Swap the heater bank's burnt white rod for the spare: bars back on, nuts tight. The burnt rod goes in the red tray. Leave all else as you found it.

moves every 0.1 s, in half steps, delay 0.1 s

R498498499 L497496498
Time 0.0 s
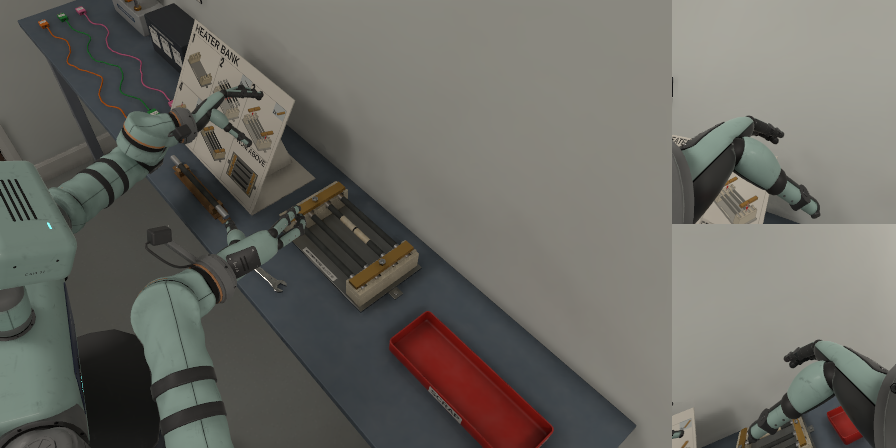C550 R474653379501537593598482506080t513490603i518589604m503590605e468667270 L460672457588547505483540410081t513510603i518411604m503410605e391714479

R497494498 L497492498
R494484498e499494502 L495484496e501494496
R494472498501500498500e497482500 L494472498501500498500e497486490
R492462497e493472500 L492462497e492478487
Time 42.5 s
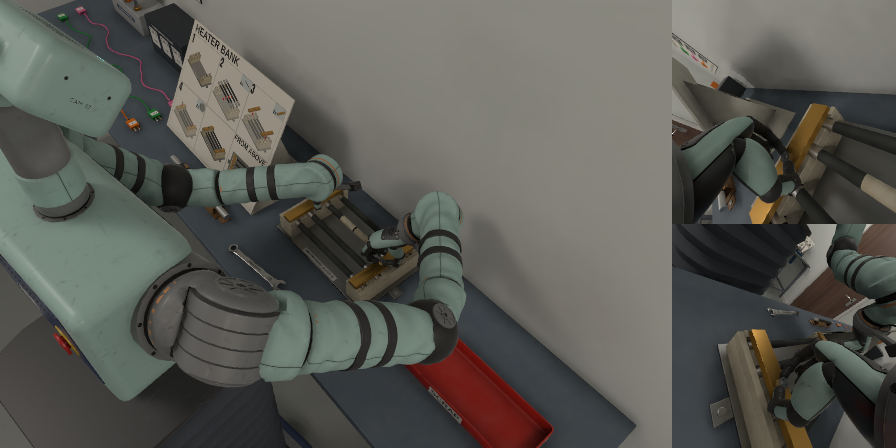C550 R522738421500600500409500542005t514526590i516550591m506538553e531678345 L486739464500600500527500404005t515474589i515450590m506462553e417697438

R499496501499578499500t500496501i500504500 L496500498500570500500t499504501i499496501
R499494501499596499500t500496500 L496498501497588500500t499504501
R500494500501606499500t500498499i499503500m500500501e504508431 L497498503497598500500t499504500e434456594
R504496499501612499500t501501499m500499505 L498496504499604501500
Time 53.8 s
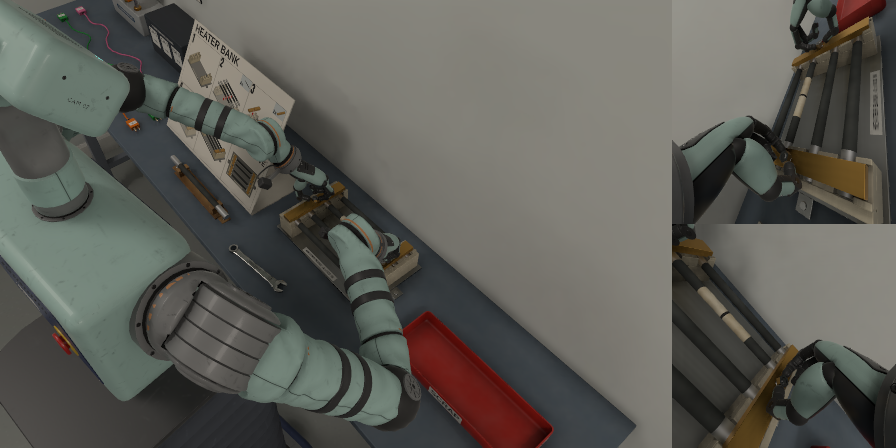C550 R523738420500600500575500566004t514527590i515552591m505536562e518696330 L487738465500600500400500498005t514473590i515447592m505463562e396667475

R497498497500494500500t500497500i500496500 L499498499500496500500
R497498497501490499500t500499499i500499499 L499498499500490500500t500503500i500501500
R499498499500480500500t501503498i501496498m500500498 L499498499500482500500t501499498i501506498m500500499
R499498499500468500500t501507497i501493496m500500497 L497496500500472500500t501495497i501509497m500500497
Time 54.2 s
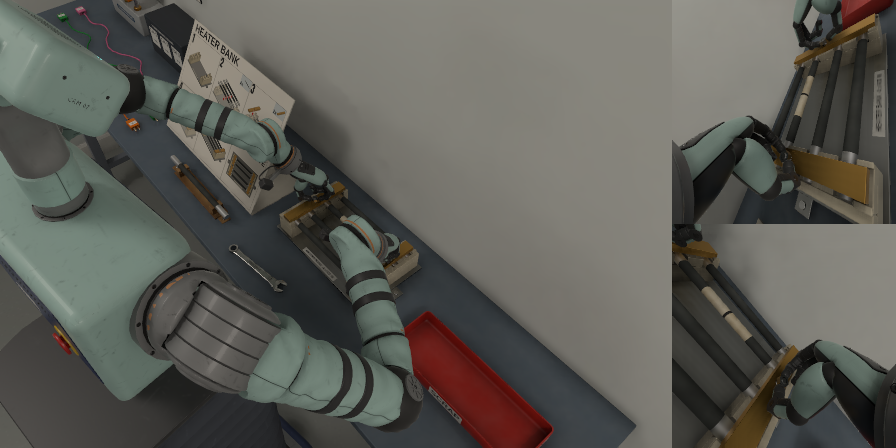C550 R523739420500600500571500571005t514526590i515551591m505536562e520694329 L487738465500600499400500492006t514473591i515447592m505463562e395669474

R499496499500458500500t501507497i502492496 L497496500501460499500t501492496i502509496
R499494499501448501500t501507497i502492496m500500497 L496496498501450499500i502509496m500500497
R500494500501436501500m500500497 L496496496500440500500t501493497m500500497
R500494500500426500500i501492497 L496496496501432501500
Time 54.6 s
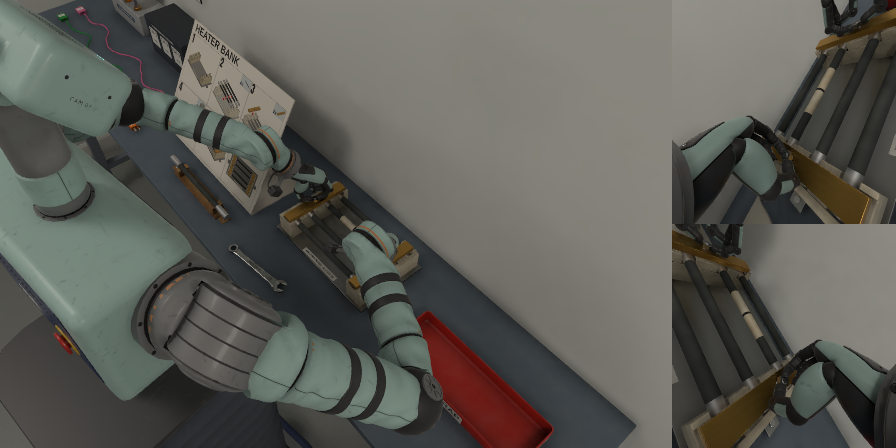C550 R523739420500600500541500591001t515529589i516549590m505536559e528686325 L486738465500600499409500459002t514471589i516450591m506463559e394676470

R499494501499418501500t501507497m500500497 L497496494503426500500t502493497i501508496m500500497e527544464
R497492503500412503500 L497498494501420499500t502493497
R496494501501408501500 L497498494501416499500
R494494503501408501500i501492496m500500498e510476543 L496498496501414501500m500500498
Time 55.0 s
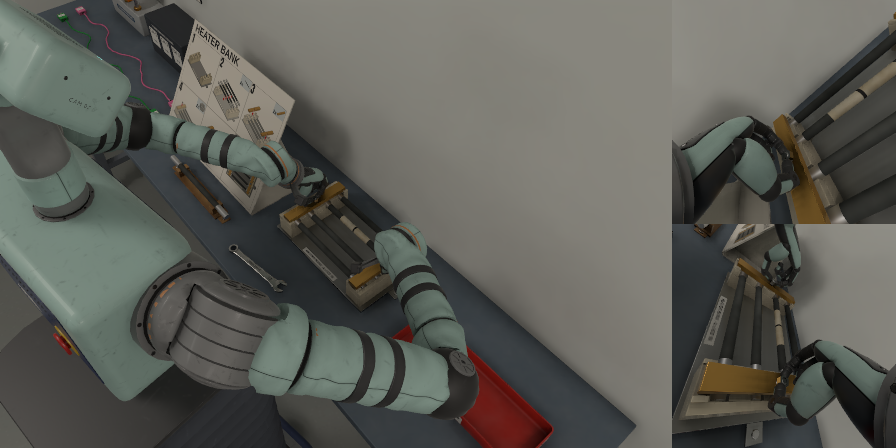C550 R523738421501600499487501599001t515529589i516549591m505536556e536675328 L486738465500600499440499420002t514471589i516451591m506463556e399684463

R493494501500412503500 L496498496501418501500
R492496500500418503500 L497498494503424500500e558528433
R494496500501426501500t501508497m500501499 L497498494501432501500i501507497m500499499
R494496500500434500500 L497498497501440501500
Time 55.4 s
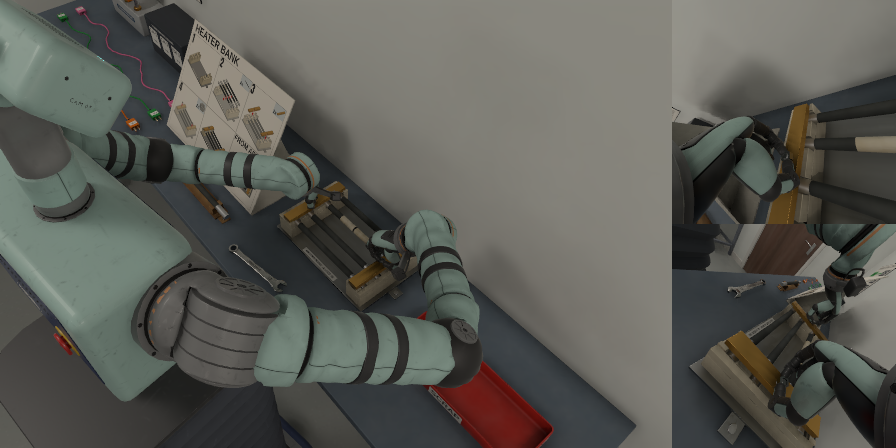C550 R523738421500600500423500564001t515528589i516549591m505536554e535673340 L486738464501600499504499400002t514471589i516451591m506463554e412694446

R493498498499446499500 L497498497501450501500
R494496500499456499500 L497498497501462501500
R494496500499472499500 L499498499501476501500
R496498498
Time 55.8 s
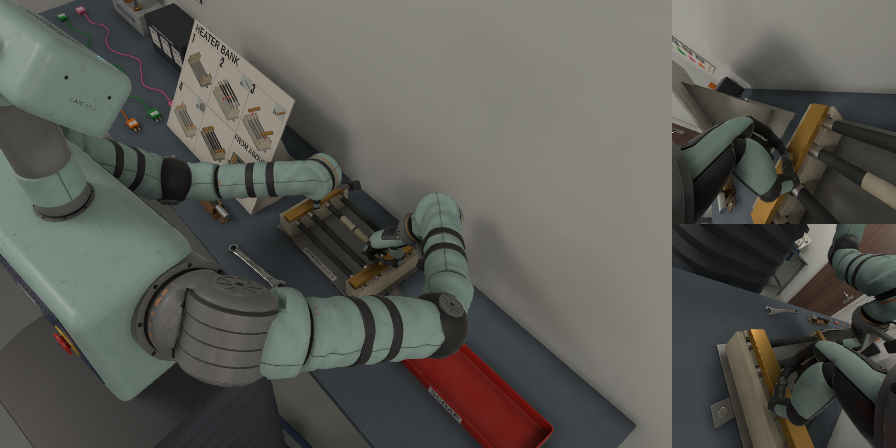C550 R523738421500600500405499530002t514528590i516548591m505537553e533672349 L486739464500600499537500407002t514472590i516451591m506462553e420695437

R496498498
hold
Ri501494497m500501499
Rt500504499i500497499m500500499 Lt501497499i500503499
R496498498500502500500t500499500i500501500m500499500 L496498498t500501500i500499500
R496498498500506500500m500499501 L496500498500504500500
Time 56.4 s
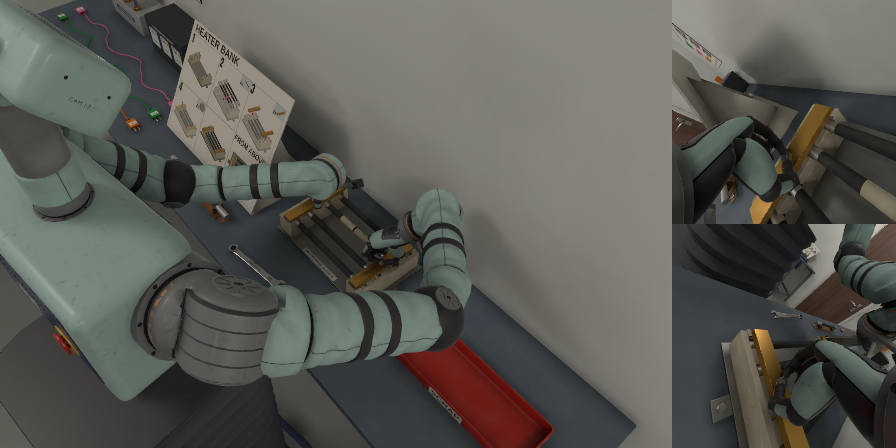C550 R523738421500600500404500529003t514527590i516548591m505538553e533673349 L486738464500600500539500408003t514472590i516451591m506462553e420695437

R496498498500512500500t500498500i500502500 L496500498500510500500t500502500i500498500
R497496500499528499500t500498500i500502500 L496498498500526500500t500502500i500498500
R497496500499548499500t500496501i500504500 L496498498500544500500t500504500i500497500e464494547
R497494500501570499500t500496500 L496498501499562499500i500497500
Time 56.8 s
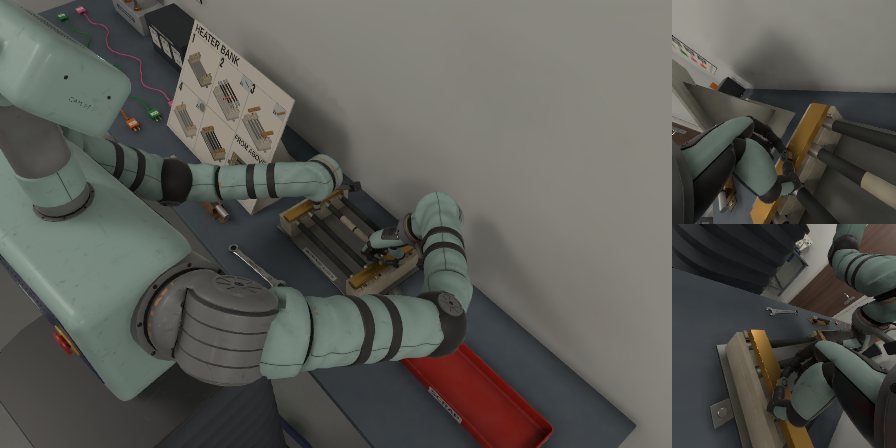C550 R522738421500600499410500544006t514525591i516551591m505537554e534673344 L486739464499600500525500403006t514474590i516449591m506462553e415695442

R497494500501588499500 L496496501499580499500
R500494500500600500500t500500499i499502500m500500503 L497494503499592499500e439458587
R500494500500602500500t500502500i499502500m500500505e502504449 L498494504497596500500
R500496497501604499500m500499506e472556449 L501494504497598500500t500499500
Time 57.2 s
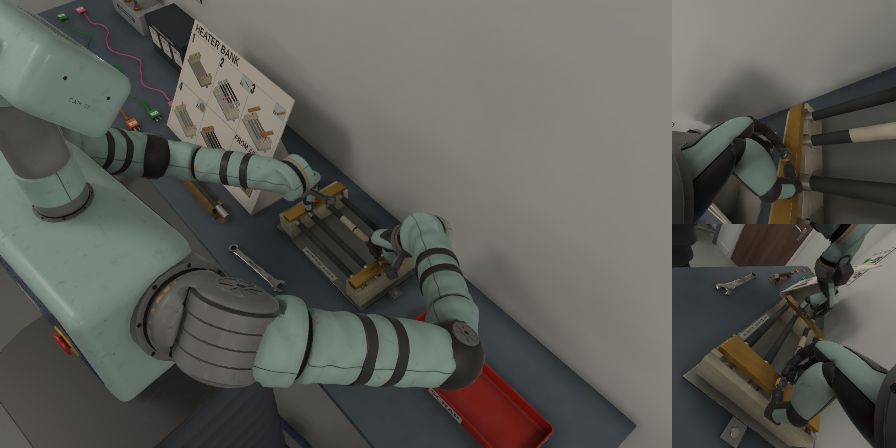C550 R523738421500600498459502591011t514522590i515554591m505537555e537672331 L486739464500600501463500407010t514477590i516446591m506462553e402687460

R502496496501610499500m500500505 L501492504497602500500
R503496494503612497500m500500504e441586481 L500492503499602499500i499499500m500501503
R502498496503606497500 L501492501499596499500t500500501i499499501m500501506
R499500496502592496500 L501494501496582498500m500501506
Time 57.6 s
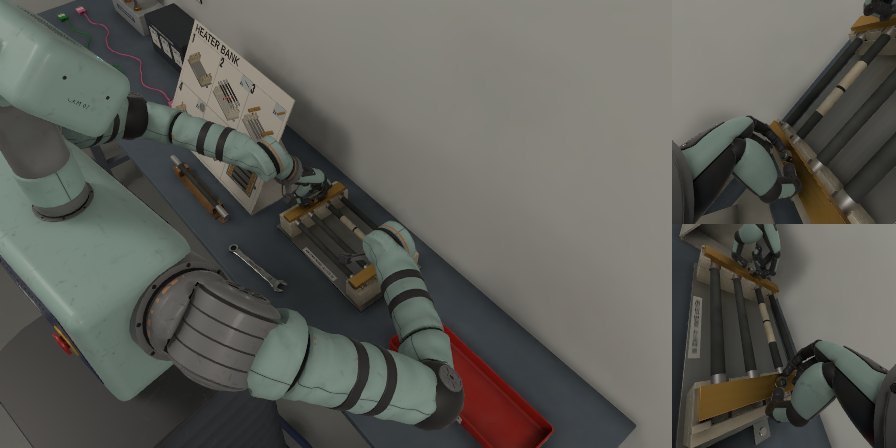C550 R523738420498600499538502592010t514523591i515555591m505536561e525689326 L486738465499600501409499458009t514476590i515445591m506463555e395673471

R497500497502570496500m500500501 L501496501496562498500
R499498499500544497500 L500496500499538499500m500500502
R499498499500520497500 L501494499499516499500m500500502
L501494499499504499500
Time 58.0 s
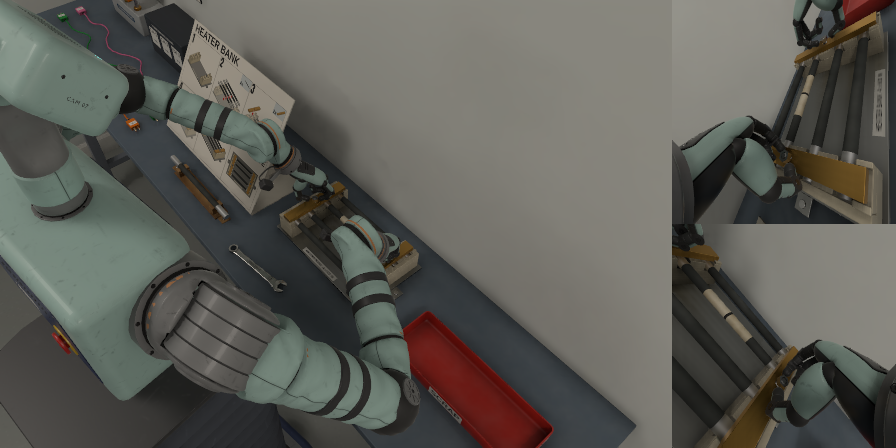C550 R523738420499600500575501566010t514523591i515555591m505536562e516697330 L486738465500600500400500497010t514476591i515445592m506464560e396666475

R497498497499500499500 Lm500500502
hold
R499496499
Rt501505500i501495500 L499498499t501495500i501505500
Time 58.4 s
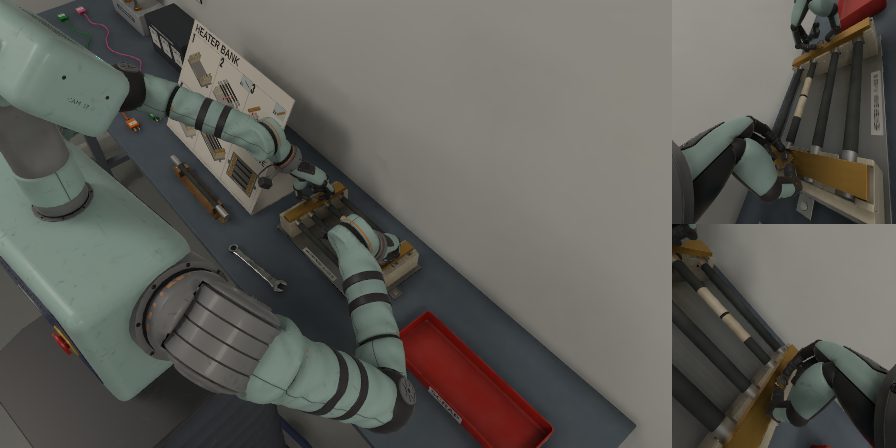C550 R523738420500600500575500566010t514523591i515555591m505536562e516698330 L487738465500600500400500498010t514476591i515445592m506464562e396666475

R499498499
R499500499500498500500i500495500 L497500497500498500500
Li499500500
R499498499500496500500i500501500 L499498499500496500500
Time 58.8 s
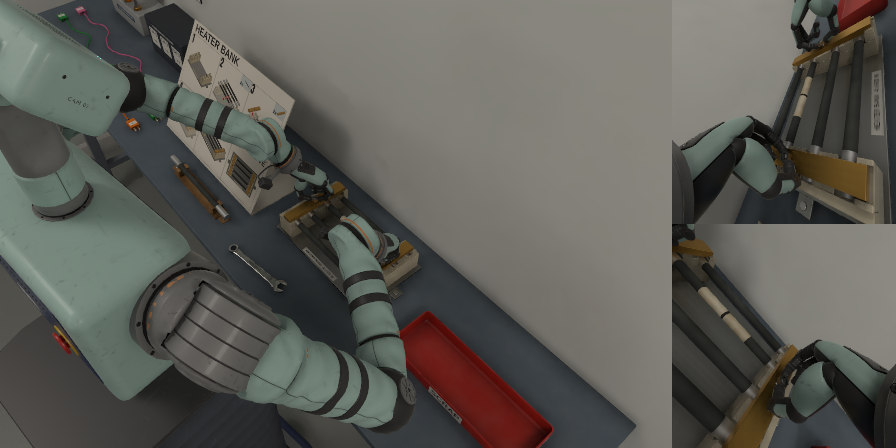C550 R523738420500600500575500567003t515528591i515551592m505536562e516697330 L487738465500600500400500497003t515472591i515448592m506464562e396667474

R499498499500490500500t500499499i501497499 L497498500500492500500t500502499i500502499
R499498499500482500500t500503497i501494497m500500498 L497498500500484500500t500498497i501506497m500500498
R500496500500472500500t501506496i502490495m500500497 L499498499501474501500t501495496i502510495m500500497
R500496500500460500500 L497496500503462500500t501494497
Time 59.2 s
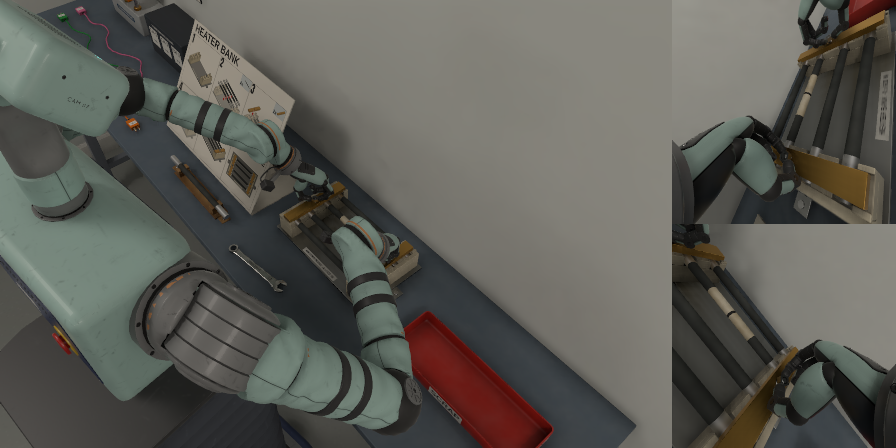C550 R523738420500600499565501576002t515528589i516550591m505536561e520695328 L487738465499600500401499485002t515472589i515450591m506464560e395669473

R499494499500448500500t501507497i502491496m500500497 L496494498501452499500t501493497i502509496m500500497e498530486
R499494499501438501500i501492497m500500497 L496494498501444499500m500500497
R500494500501428501500 L496496498501434499500
R499494501501418501500m500500497 L494496497500426500500m500500497
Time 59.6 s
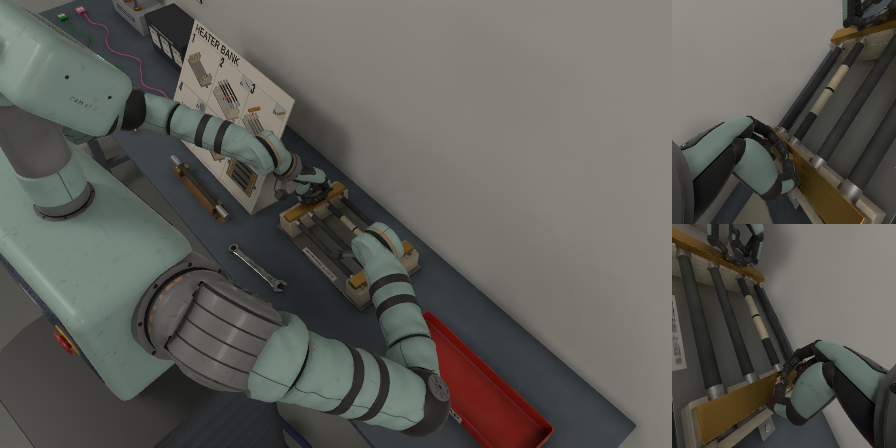C550 R523738420500600499523501597001t515528590i517549591m505536557e529685325 L487738465500600500417500445002t515472589i516451591m506464557e395677469

R496494501501412501500 L494496497500420500500
R496494501501410501500 L494498497503416500500
R494494503500410500500t501508497m500500498 L495498494503414500500m500499498e552544441
R493494501500412500500 L495498494503418500500
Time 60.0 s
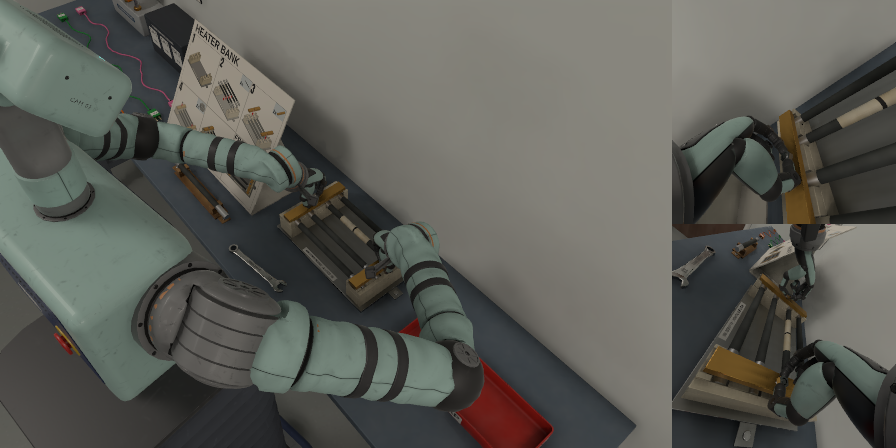C550 R523738421501600500457501590002t515528590i517548591m505536555e537673331 L486738465500600499465499406002t515471589i516451591m506463555e404688458

R492496500500414503500 L496498496503422500500
R493496498500422503500t501508496m500501499 L496498496501430501500
R494496500499432501500 L496498496501438501500
R494498500500444500500 L497498497503448500500e544504454
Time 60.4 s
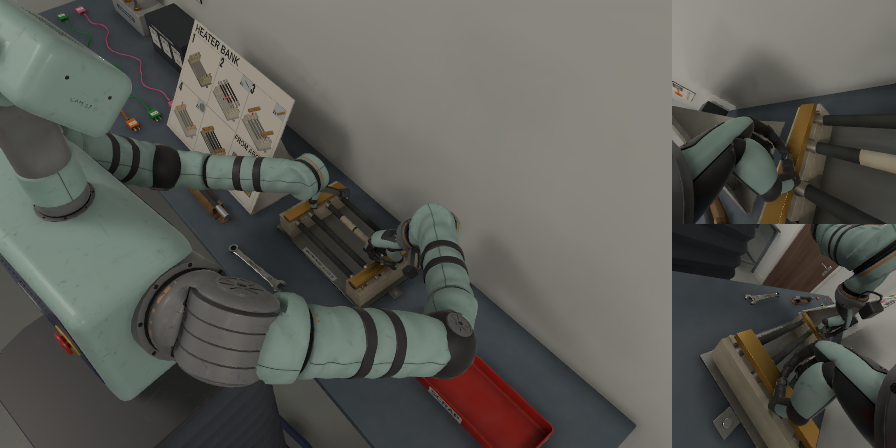C550 R523738421500600500414500550002t514528590i517548591m505537553e534673343 L486738464500600499519499402002t515472589i516451591m506463553e415694444

R493498498500456500500 L496498498503458500500
R494496500499470499500 L496496498500472500500
R494496500499486499500
hold
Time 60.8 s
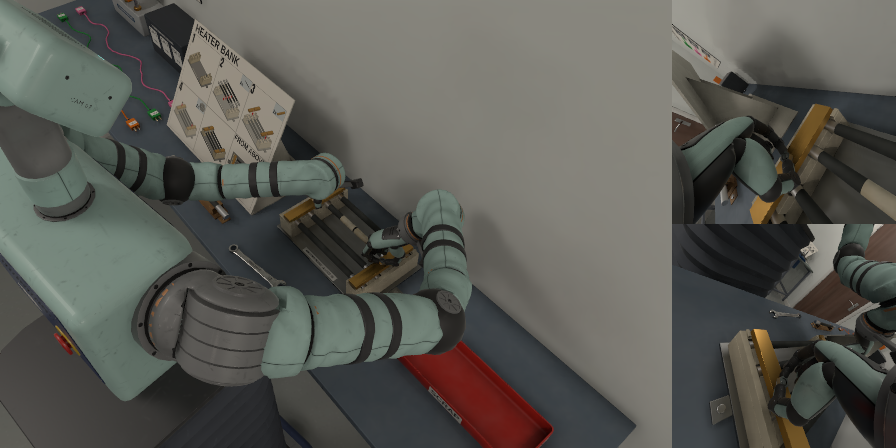C550 R523738421499600501404499529002t514528590i517548591m505537553e533673349 L486738464500600499539499408002t515472589i516451591m506463553e420694439

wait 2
R496498498
L494498500
hold
L494496500
hold
Rt503509496i500493496
Rt502507497i500495497 Lt501494498i500505498m500500499
